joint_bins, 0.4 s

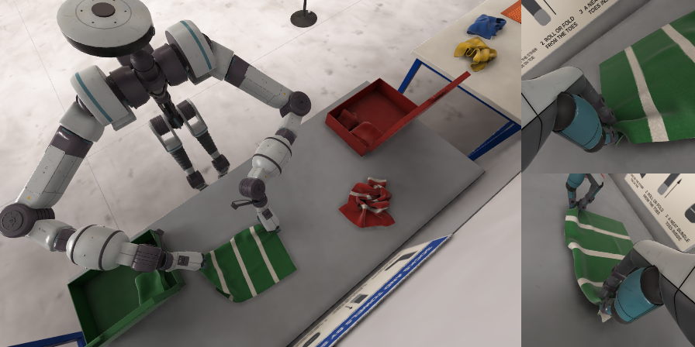R joints 77 66 -73 109 78 -45 -7, 654 -268 892, 0 0 -100, 68 74 0, 0, tips 21 49 152, 31 68 154, 6 65 153. L joints 72 37 -73 108 24 -79 71, 704 68 846, 2 1 -100, -100 -4 -2, 0, tips 22 -43 154, 30 -64 155, 6 -64 154. Torso joints 499. Base. Camera 942 -53 1988, -38 20 -90, 58 81 -7

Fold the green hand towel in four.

131 125 131 126 123 123 139 0 128 128 128 128 128 128 128 128 128 133 133 134 134 142 125 118 0 128 128 128 128 128 128 128 128 128 128 128 128 128
